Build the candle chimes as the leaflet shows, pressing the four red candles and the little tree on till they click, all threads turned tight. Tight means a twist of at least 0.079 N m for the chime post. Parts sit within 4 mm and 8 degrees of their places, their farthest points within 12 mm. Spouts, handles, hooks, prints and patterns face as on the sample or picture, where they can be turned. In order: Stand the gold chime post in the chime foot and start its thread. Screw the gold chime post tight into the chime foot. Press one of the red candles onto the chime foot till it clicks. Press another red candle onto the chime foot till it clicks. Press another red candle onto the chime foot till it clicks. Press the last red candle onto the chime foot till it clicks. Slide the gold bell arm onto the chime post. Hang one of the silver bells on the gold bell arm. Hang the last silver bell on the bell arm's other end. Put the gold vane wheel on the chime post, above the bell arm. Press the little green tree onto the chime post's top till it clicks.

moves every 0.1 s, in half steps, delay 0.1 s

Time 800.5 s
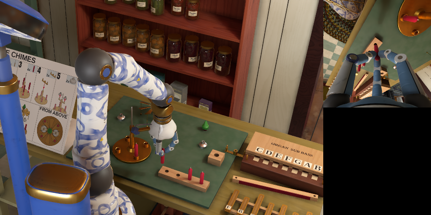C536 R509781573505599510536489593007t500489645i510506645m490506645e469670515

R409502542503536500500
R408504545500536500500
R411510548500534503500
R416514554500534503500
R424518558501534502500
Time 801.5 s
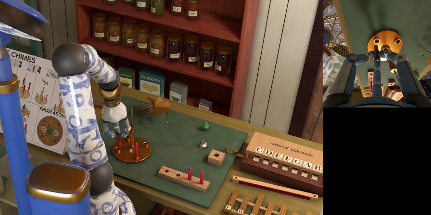C536 R474787600511599507579487559007t500489645i510506645m490506645e448675535

R502508506501502502500
R501504502
hold
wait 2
R502504499
R502508499498500501500
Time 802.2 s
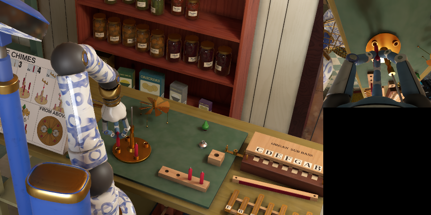C536 R474787601510599507580488559007t500489645i510506645m490506645e447675536

R502512499498500504500
R502514499498500504500
R502514499
R502512499498500501500
R502512499
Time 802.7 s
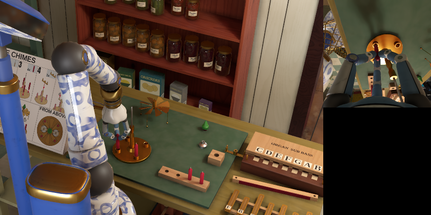C536 R474790600508600505580490559007t500489645i510506645m490506645e447677539

R502512499
R500514500
R500514500
R502512499
R502512499
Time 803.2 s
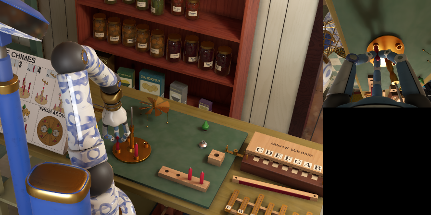C536 R474793600508600505580491559007t500489645i510506645m490506645e446677541

R502514499
R502514499
R502514499
R502518499
R502520499
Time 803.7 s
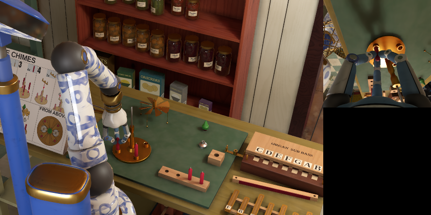C536 R474794600508600505580490559006t500490645i510506645m490506645e446678542

R502518499
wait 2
R502510499t500508496i489494494m511493494
R502502499t500500501i499500500m501500500
Rt500499500i501500500m499500500
R502500499500502500500t500499500i501500500m499501500
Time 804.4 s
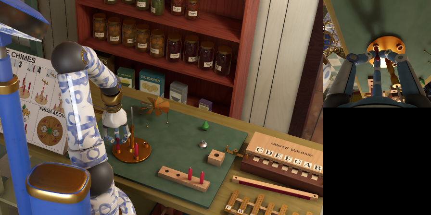C536 R474794600508600505580491559010t500488646i511507646m489507646e446678542

R502486499500508500500t500498499i501501499m499501499
R500470497498514501500t500498499i501501499m498501499
R498448484497524502500t500497499i502502499
R497434467496532501500t500497500i502501500m498501500
R510434450494536502500t500496501i503502501m497501501
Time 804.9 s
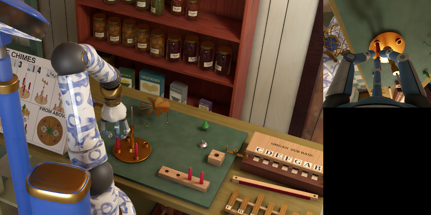C536 R473783597508600502589492544016t500484645i514508645m486508645e449674533

R525442443495538504500i503501501m497501501
R545456443495538504500t500497501i503501501m498501501
R561468445494538502500t500498501i502501501m498501501
R575484453494538502500m499501501
R584496461495538504500
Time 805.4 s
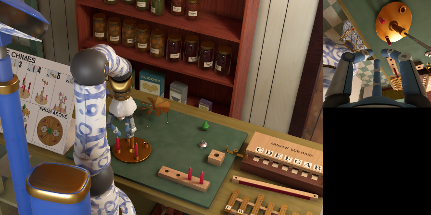C536 R485772583504600497599496512023t500481646i517510646m483509646e465670517

R587506466495538504500
R588514470495538504500
R586518474497538502500e462510559
R589520478498536504500e467516576
R589522478498536504500
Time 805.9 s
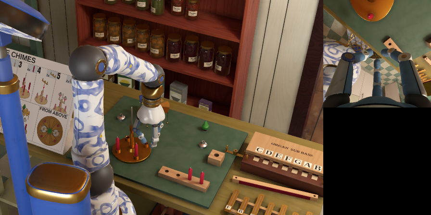C536 R507774574498600493597501477023t500480647i517510646m483510647e459672529

R590524476498538504500
R589526475498538504500
R588528473500536503500
R585532473500536503500
R578534473501536504500
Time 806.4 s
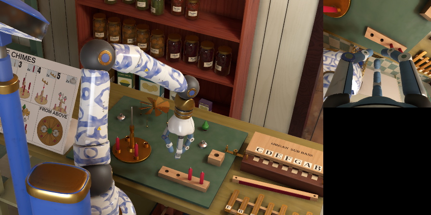C536 R530781567491599494584504445023t500480647i517510646m483510647e468680550

R556534477501528502500
R534530482501518502500
R514518489500510500500
hold
hold
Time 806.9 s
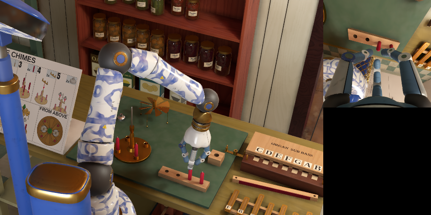C536 R538786564488599495574506433023t500480647i517510646m483510647e476685556

hold
R502510499
R502520499
R501534502
R501544502
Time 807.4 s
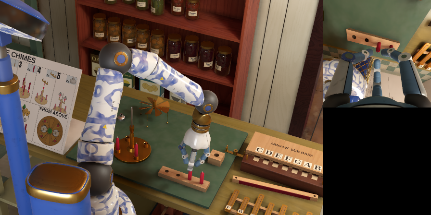C536 R538790564488599495574506433023t500480647i517510646m483510647e477687558

R502538499
R502526499
R500514497
hold
hold
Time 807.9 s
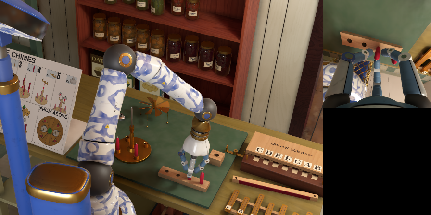C536 R538796564488599495574505433023t500480647i517510646m483510647e479689560

hold
Rt500505500i496498500m504497500
hold
Rt500505500i496498500m504497500
Rt500505500i496498500m505498500
Ri496498500m504498500
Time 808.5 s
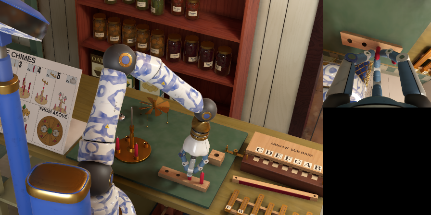C536 R538796564489599495574505433013t500487647i513508646m488507647e479689560

Rt500504498i494497497m506497497
Rt500510494i486492491m514492491
Rt500516490i479488485m521488484
Rt500517491i480488486m521488485
Rt500516491i479488486m521488485
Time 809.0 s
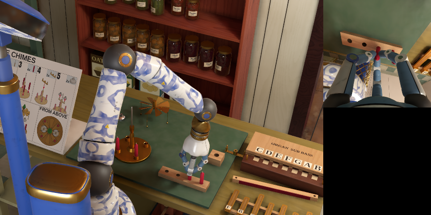C536 R538796564489599495574505433007t500489645i510506645m490505645e479689560

hold
Rt500516490i479488485
hold
R502494499
R502478499
R498454501
R495430504
R480426520500502500500e456468463
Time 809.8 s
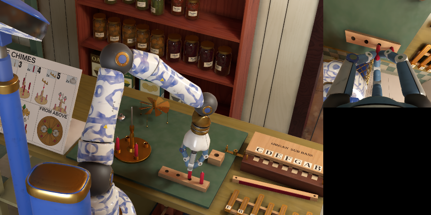C536 R538786564489599496574505433007t500489645i510506645m490505645e475685555

R455444547500504500500e448478475
R437470569500504500500
R430492579498504501500
R429506582500506503500
R432512582501506502500
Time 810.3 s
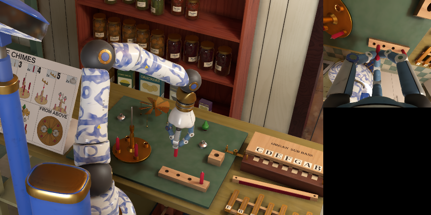C536 R522778582489599496571505430007t500489645i510506645m490505645e462683554

R432516582501504502500
R432520582501504502500
R434524578501506502500
R436526574e464524525
R448528560500504500500
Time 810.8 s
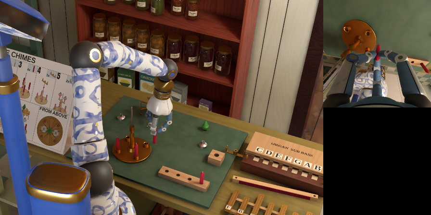C536 R504783604488599496568505427007t500489645i510506645m490505645e453688561

R469530539
R486524518503502500500
R496512505
hold
hold
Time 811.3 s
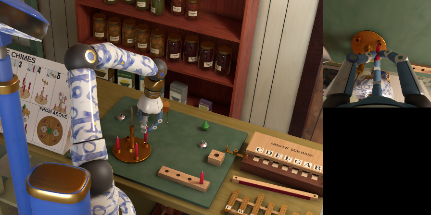C536 R499787610489599497567505426007t500489645i510506645m490505645e450692564

hold
hold
hold
R502500499
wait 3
R500504497
R500508497500500497500
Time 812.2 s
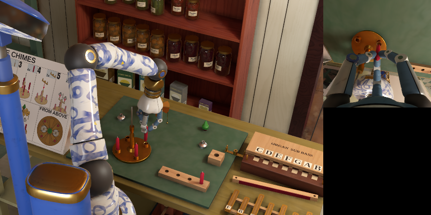C536 R500787609489599497567505426007t500489645i510506645m490505645e450691564

R500512497501500494500
R499514498501500494500
R499514498499500496500t500516491i480487485
R499512498
R502512499
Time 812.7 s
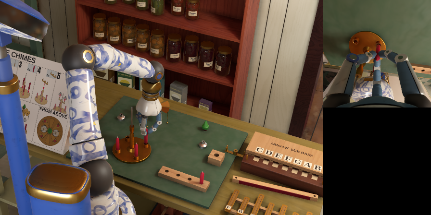C536 R499790609493600497567502426007t500489645i510506645m490505645e448692564

R502514499
R502514499
R502512499
R502512499
R502514499
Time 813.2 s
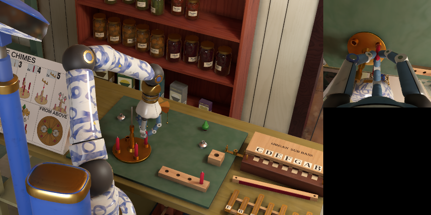C536 R499793609493600497567502426007t500489645i510506645m490505645e449693565

R502514499
R502512499
R500514500
R500518500
R500520500
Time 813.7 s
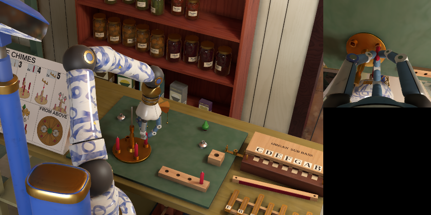C536 R499794609493600497567503426006t500489645i510506645m490505645e449694566

R502518499500500500500
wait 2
R500510497t500512493i484491490m517491489
R500504497t500504498i494497497m506497497
R500502500t500499500i500501500m499500500
R500500500i501500500m499501500
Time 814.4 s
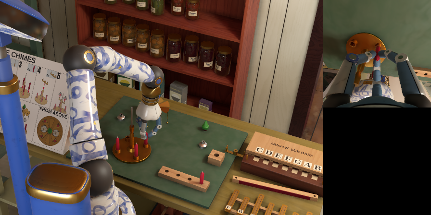C536 R499794609493600497567503426008t500488645i511506645m490505645e449694566

R502490499t500499500i501500500m499501500
R502474496t500498500i501501500m499501500
R512452486t500497499i502501499m497501499
R525440471
R546452452500500503500t500497500i502501500m497502500
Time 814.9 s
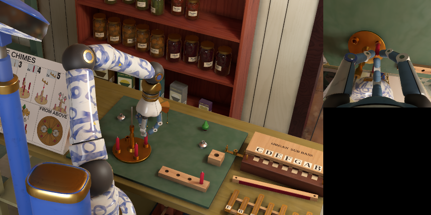C536 R501786607493600497567503426014t500485645i513507645m487507645e450689561

R563470437t500497501i502502501m497502501
R571486431i502502502e533480480
R571496428500500503500t500498501i502502501m498501501e535486486
R574502428i502501501m499501501
R574504428
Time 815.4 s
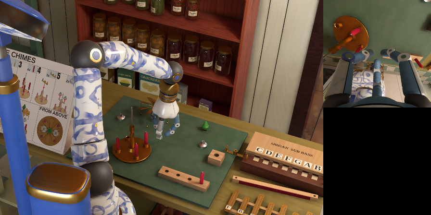C536 R517780590490599498567505426022t500481646i516510646m484509646e460684556

R574506428
R572510427498500501500
R574512428
R572514430
R567516433500500500500
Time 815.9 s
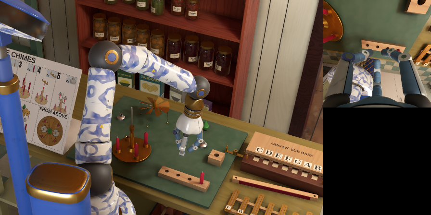C536 R536782571489599497567505426023t500481646i517510646m483510646e474685556

R562520440501500502500
R546522458
R526522475
R510514487
hold
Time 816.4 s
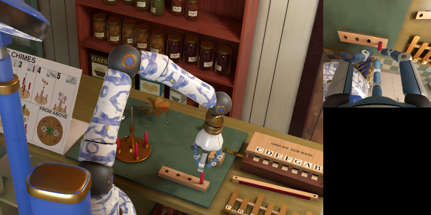C536 R548786559488599498567506426023t500481646i517510646m483510646e483688557

hold
hold
hold
R501512502
R501522502
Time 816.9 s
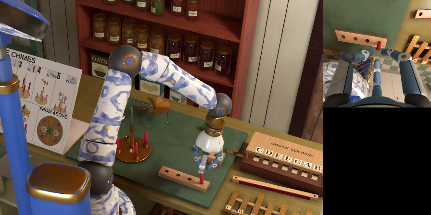C536 R548786559488599498567506426023t500481646i517510646m483510646e483688558

R503534500
R503542500
R503538500
R500526500
R500514500e495504506
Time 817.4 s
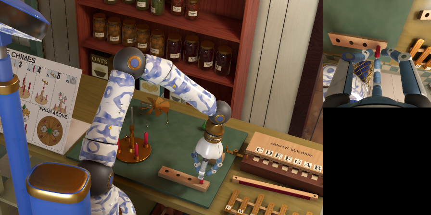C536 R548795559488599497567506426023t500481646i517510646m483510646e486692560

Re492500503
hold
hold
R500502497t500502500i498499500m502499500
R502502496t500504500i496498500m504498500
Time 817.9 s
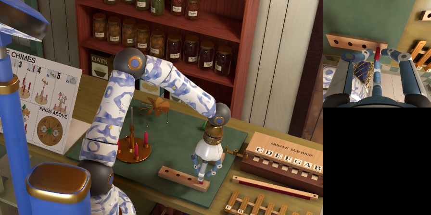C536 R548796559488599497567506426023t500481646i517510646m483510646e486692561

R502502496m504498500
Rt500504500i496497500m504498500
Rt500504500i496497500m504498500
Rt500501500i499499500m501500500
Rt500505498i492496496m508495496
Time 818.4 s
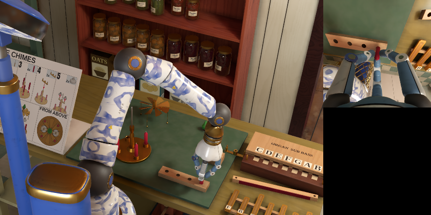C536 R548796559488599497567506426011t500487646i512507647m488507647e486692561

Rt500512493i484491489m517490489
Rt500518489i477487483m523487483
Rt500517490i479488485m522488485
Rt500516491m521488485
hold
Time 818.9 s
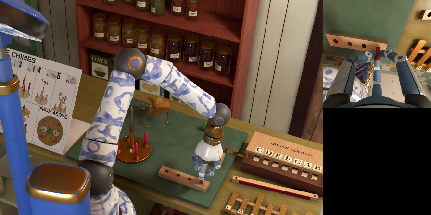C536 R548796559488599497567506426007t500489645i510505645m490505645e486692561

hold
R500488500500496500500
R500470500500492500500
R500444503500484500500
R499428511498476501500
R489432539498470501500
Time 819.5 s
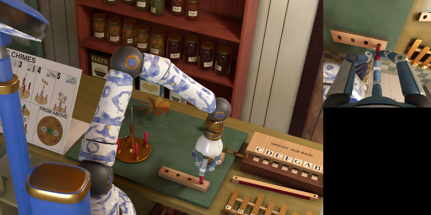C536 R548787560489599496573506432007t500489645i510505645m490505645e482687557

R478444567500466500500
R464456581500466500500
R452466582500468500500
R442472579501468502500
R434478575501466502500
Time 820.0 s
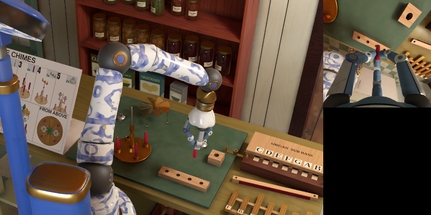C536 R539773578491599493590505457007t500489645i510505645m490505645e473684555

R432482572500466500500e459494499
R428486570500466500500
R425490570501468502500
R423494567501468502500
R423498564501468502500
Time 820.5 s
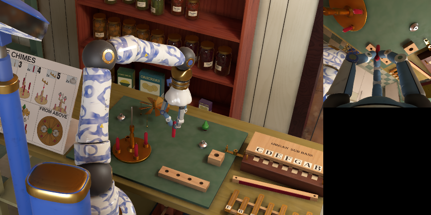C536 R520768598493599490599505486007t500489645i510505645m490505645e462683555

R421504561500468503500
R418512558500466503500
R416522554500466500500
R417536546502468499500
R421548535501468502500
